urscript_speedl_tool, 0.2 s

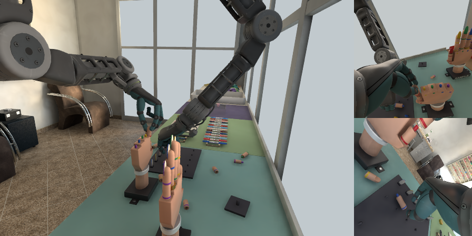R -25 372 779, 5 95 31, -99 0 14, 15, tips 15 26 124, 15 68 126, 7 43 74, -10 40 66. L -88 223 652, 2 95 -31, -100 3 4, 5, tips 15 -38 124, 24 -57 125, 6 -57 125, -10 -42 56. Camera 425, 1 28 96, 100 -2 0

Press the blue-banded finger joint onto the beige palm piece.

speedl(in_tool([0.002, 0.002, 0.000, 0.00, 0.00, 0.00]), a=5) # right
rq_move(216) # right
set_thumb([0.000, 0.000, 0.000]) # right
set_index([0.000, 0.000, 0.000]) # right
set_middle([0.000, 0.000, 0.000]) # right
set_ring([0.000, 0.000, 0.000]) # right
speedl(in_tool([0.000, 0.000, 0.000, 0.00, 0.00, 0.00]), a=5) # left
rq_move(255) # left
set_thumb([0.000, 0.000, 0.000]) # left
set_index([0.000, 0.000, 0.000]) # left
set_middle([0.000, 0.000, 0.000]) # left
set_ring([0.000, 0.000, 0.000]) # left
